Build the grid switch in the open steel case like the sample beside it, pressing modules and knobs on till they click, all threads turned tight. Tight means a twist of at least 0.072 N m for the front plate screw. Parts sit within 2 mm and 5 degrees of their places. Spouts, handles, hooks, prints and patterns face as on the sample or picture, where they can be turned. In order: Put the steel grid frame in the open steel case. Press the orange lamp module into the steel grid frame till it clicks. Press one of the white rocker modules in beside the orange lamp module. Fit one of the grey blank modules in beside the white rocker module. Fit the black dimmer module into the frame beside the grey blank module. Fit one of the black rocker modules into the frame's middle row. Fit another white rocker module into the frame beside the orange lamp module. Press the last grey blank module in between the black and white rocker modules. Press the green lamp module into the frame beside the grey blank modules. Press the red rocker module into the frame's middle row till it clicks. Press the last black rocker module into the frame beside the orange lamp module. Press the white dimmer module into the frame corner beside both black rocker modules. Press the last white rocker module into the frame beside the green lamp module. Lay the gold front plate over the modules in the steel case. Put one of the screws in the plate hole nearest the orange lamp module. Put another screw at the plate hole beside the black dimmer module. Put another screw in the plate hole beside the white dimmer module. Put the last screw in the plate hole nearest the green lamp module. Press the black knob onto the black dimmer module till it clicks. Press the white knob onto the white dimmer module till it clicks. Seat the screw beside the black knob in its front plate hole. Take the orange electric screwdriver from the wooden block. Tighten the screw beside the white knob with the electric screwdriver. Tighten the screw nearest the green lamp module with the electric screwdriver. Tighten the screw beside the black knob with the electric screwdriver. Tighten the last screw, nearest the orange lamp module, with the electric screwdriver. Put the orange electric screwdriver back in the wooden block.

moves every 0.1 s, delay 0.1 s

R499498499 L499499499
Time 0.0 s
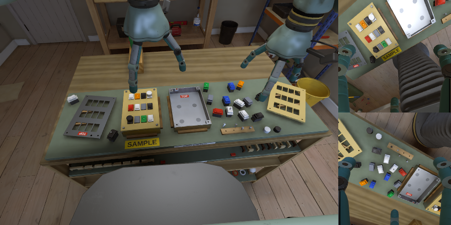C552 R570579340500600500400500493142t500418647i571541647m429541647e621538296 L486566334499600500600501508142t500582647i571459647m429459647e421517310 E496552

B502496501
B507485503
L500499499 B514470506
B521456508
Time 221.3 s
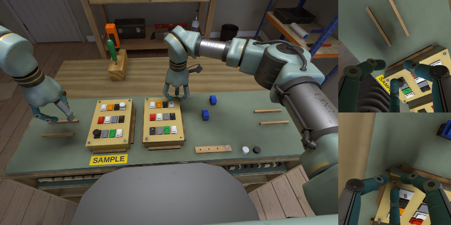C552 R506625365500600500486500401025t500480646i518510647m483510646e565559327 L410607327500600500493500600037t500527646i523486647m477486647e366545272 E496552

R501489499
R501484499
R501480499
R501478499
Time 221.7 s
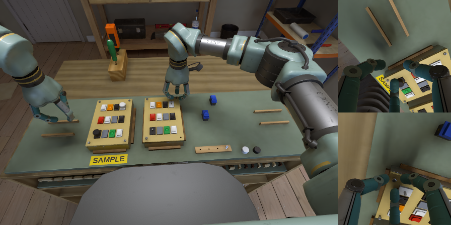C552 R506622365500600500486500401024t500480646i518510647m483510646e565558327 L410607327500600500493500600037t500527646i523486647m477486647e366545272 E496552

R501483499
hold
hold
hold
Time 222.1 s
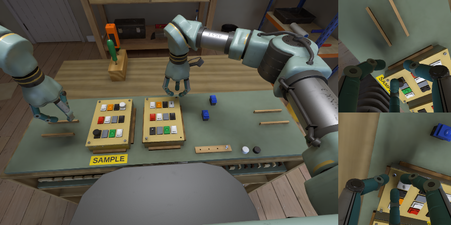C552 R506618365500600500486500401024t500480646i518510647m483510646e565554327 L410607327500600500493500600037t500527646i523486647m477486647e366545272 E496552

hold
R509497489500501500500
R519496477t500503499i495497498m504497498
R531496463t500502500i498499500m502499500
R541497453500501501500t500502499i497498499m503498499
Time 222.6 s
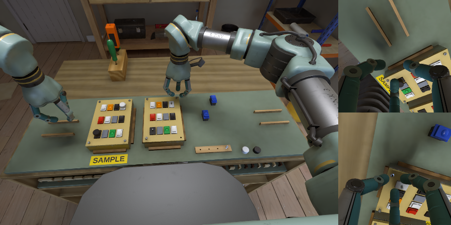C552 R509617362501600500486500401021t500481646i515509646m484509646e572554326 L411608327500600500493500600037t500527646i523486647m477486647e366545272 E496552

R546498446500501501500t500500501i501500501m500500501
R549499442500502500500t500502499i497498499m502499499
R549499441t500499501i501500501m499501501
R549499441t500499501
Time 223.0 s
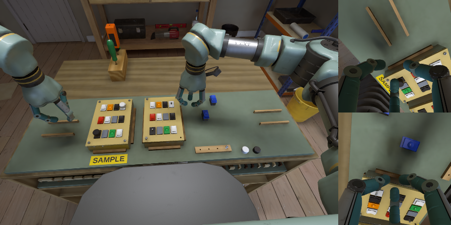C552 R520617349500600500485500401018t500483646i515508646m485509646e585555322 L410607327500600500493500600037t500527646i523486647m477486647e365545272 E496552

R549499441499501500500t500499501
R550499441499501500500i501501500
R550499441499502500500
R548501443
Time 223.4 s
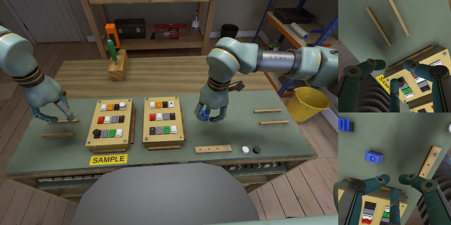C552 R537617329500600500483500401020t500482647i515509647m485509647e607556310 L410607327500600500493500600037t500527646i523486647m477487647e365545273 E496552

R542507450
R533515460
R521524474
R511527486
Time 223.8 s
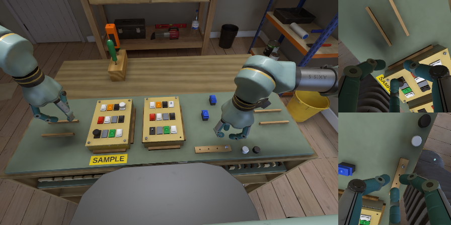C552 R549619315500600500482500402020t500482647i516509647m485509647e618558300 L410607327500600500493500600037t500527646i523486647m477487647e365545273 E496552

R504522494
hold
hold
hold
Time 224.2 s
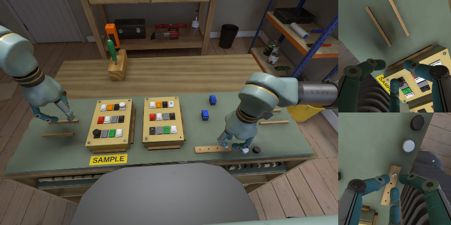C552 R551626313500600500482500402020t500482647i516509647m485509647e619561299 L410607327500600500493500600037t500527646i523486647m477486647e365545273 E496552

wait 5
R500499499
hold
hold
R500508500
R500517500
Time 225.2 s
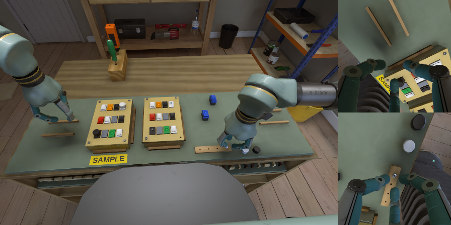C552 R551626313500600500482500402020t500482647i516509647m485509647e619561299 L410607327500600500493500600037t500527646i523486647m477486647e365545273 E496552

R500522500
R500521499
R500513499
R500507499
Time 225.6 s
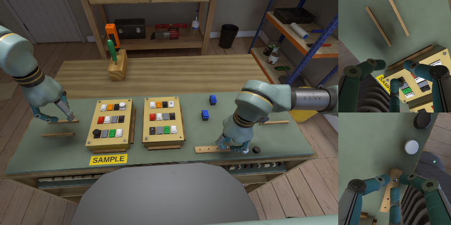C552 R551632313500600499482499402020t500482647i516509647m485509647e619565299 L410607327500600500493500600037t500527646i523486647m477487647e365545273 E496552

hold
Rt500505500i496498500m504498500
Rt500506500m504497500
Rt500506500i496497500m504497500
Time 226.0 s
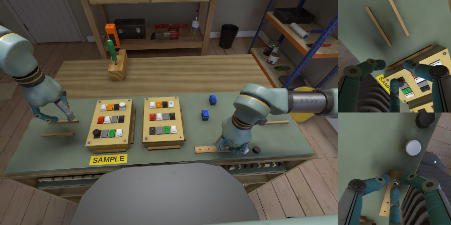C552 R551633313500600500482500402016t500484647i514508647m486508647e619565299 L410607327500600500493500600037t500527646i523486647m477486647e365545273 E496552

Rt500506500i496497500m505497500
Rt500506500i496497500m505497500
Rt500506500i495498500m505497500
Rt500502498i497498498m503498498
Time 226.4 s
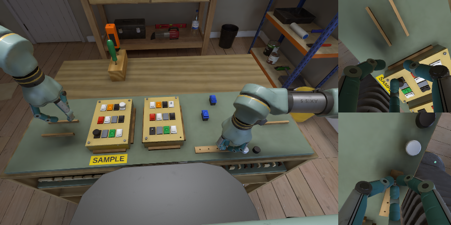C552 R551633313500600500482500402006t500491648i511506647m490506648e619565299 L410607327500600500493500600037t500527646i523486647m477486647e365545273 E496552

Rt500505496i492496495m508496495
Rt500507495i490494493m510494493
Ri490495494m510495494
R500497499
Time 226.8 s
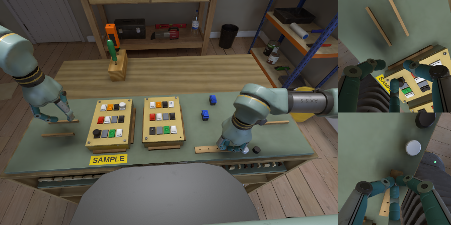C552 R551633313500600500482500402004t500492646i510505646m491505647e619566299 L410607327500600500493500600037t500527646i523486647m477486647e365545273 E496552

R500485499t500506497i491496495
R500470499
R498455500
R493447500
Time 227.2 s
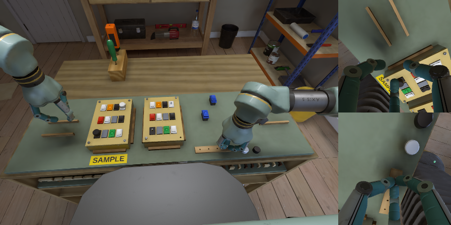C552 R551629313500600500482500402004t500492646i510505646m491504647e619562299 L410607327500600500493500600037t500527646i523486647m477486647e365545273 E496552

R475454502
R455466505500499500500
R437481508500498500500
R427491509
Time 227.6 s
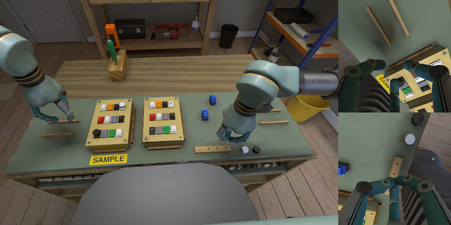C552 R543616314500600500482500402004t500492646i510505646m491504647e610557308 L410607327500600500493500600037t500527646i523486647m477486647e365545273 E496552

R424496509500498500500
R425499509500498500500i490496495m510497495
R435503507500498501500
R448509505500498501500
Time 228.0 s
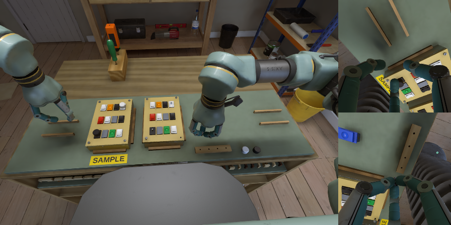C552 R523615317501600500484500401004t500492646i510505646m491505647e593558318 L410608327500600500493500600037t500527646i523486647m477486647e366545273 E496552

R466516503
R482521501
R493517500
hold
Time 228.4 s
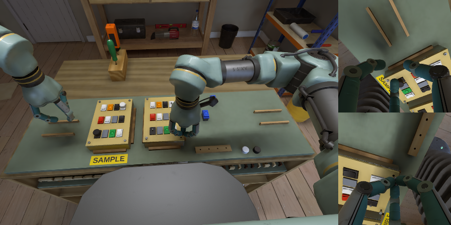C552 R509620318500600499486499401004t500492646i510505646m491505647e579562323 L410607327500600500493500600037t500527646i523486647m477486647e366545273 E496552

R500503499501500500500
hold
hold
R501499499
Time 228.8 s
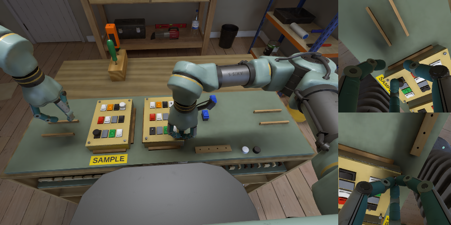C552 R509622318500600500486500401004t500492646i510505646m491505647e579563323 L410607327500600500493500600037t500527646i523486647m477486647e365545273 E496552

Rt500505498i489497495
R502498500
hold
hold
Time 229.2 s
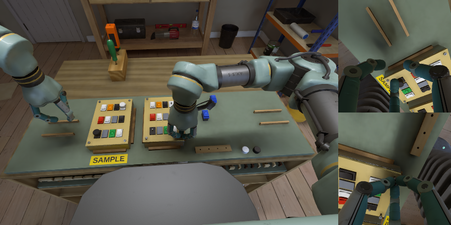C552 R509622318500600500486500401004t500492646i510506647m491505647e579563323 L410607327500600500493500600037t500527646i523486647m477486647e365545273 E496552

R501499500
R500501499
R500502499
R500503499
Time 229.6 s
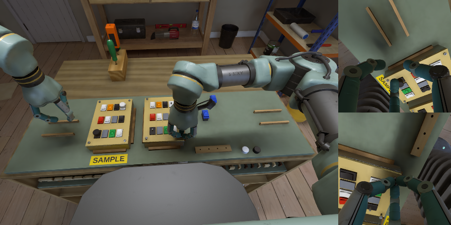C552 R509622318500600500486500401004t500492646i510506647m491505647e579563323 L410607327500600500493500600037t500527646i523486647m477486647e366545273 E496552

R500503499
R501503499
hold
Ri490495494
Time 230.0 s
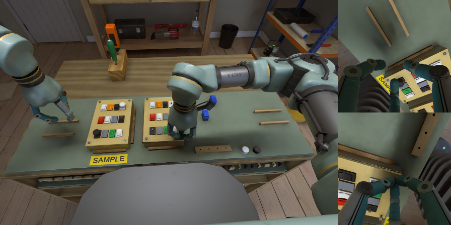C552 R509623318500600500486500401004t500492646i510506647m491505647e579564323 L410607327500600500493500600037t500527646i523486647m477486647e366545273 E496552

hold
hold
hold
hold
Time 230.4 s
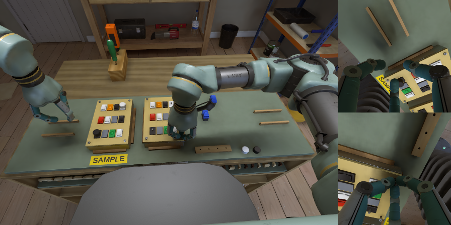C552 R509623318500600500486500401004t500492646i510505646m491505647e579564323 L410607327500600500493500600037t500527646i523486647m477486647e365545273 E496552

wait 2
R502500498
R502502499
R502504499
R501505499t500504498i492497496m507497496
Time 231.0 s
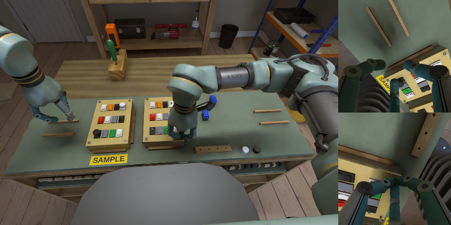C552 R509624318500600500486500401004t500492646i510505646m491505647e579564323 L410607327500600500493500600037t500527646i523486647m477486647e366545273 E496552

R501504499t500501499i497499499m503499499
Rt500499500i501500500m499500500
Rt500498500i502501500m498501500
Rt500497500i503502500m497502500
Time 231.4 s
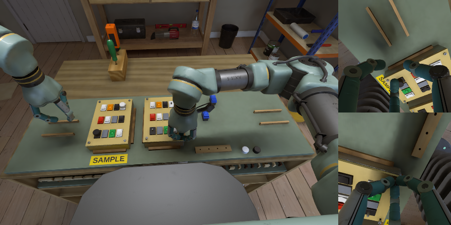C552 R509625318500600500486500401006t500490647i511506647m491505647e579565323 L410607327500600500493500600037t500527646i523486647m477486647e365545273 E496552

Rt500496500i503502500m496503500
Rt500489500i508505500m492505500
Rt500488500i509506500m491505500
Rt500489500i508506500m492504500
